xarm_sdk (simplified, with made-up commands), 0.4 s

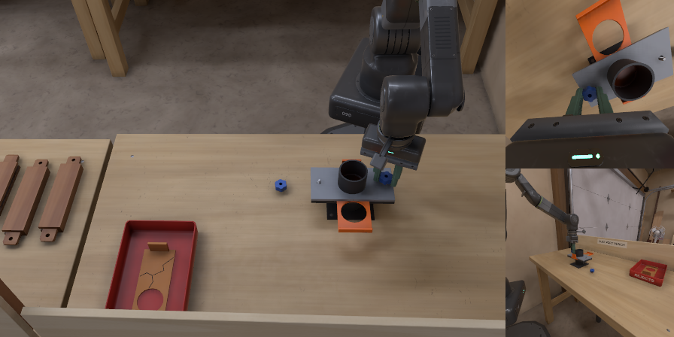R 503 116 85, -1 0 -100, 2 -100 0, 25. Base. Camera 1215 213 972, -55 -31 -78, -43 90 -6
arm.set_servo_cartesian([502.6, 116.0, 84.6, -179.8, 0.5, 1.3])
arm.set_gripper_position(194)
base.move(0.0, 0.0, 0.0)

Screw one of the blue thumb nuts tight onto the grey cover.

arm.set_servo_cartesian([503.4, 116.6, 84.2, -180.0, 0.0, -11.0])
arm.set_gripper_position(0)
base.move(0.0, 0.1, 0.0)
